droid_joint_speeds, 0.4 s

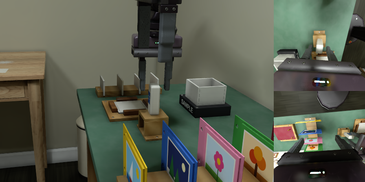R joints -36 130 42 120 -71 26 151, 418 -254 257, 0 0 -100, 0 100 0, 110. L joints 112 -7 -128 81 -52 27 -97, 489 -52 126, 0 0 -100, -99 11 0, 48. Torso joints 751. Base. Camera 253 -773 355, 24 92 -31, 97 -25 3

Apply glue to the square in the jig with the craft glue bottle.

[0.00, 0.00, 0.00, 0.01, 0.00, 0.00, 0.00, 0.00, -0.34, 0.02, 0.07, -0.16, -0.11, -0.26, -0.16, 0.56, 0.001, 0.000, 0.000, 0.000]
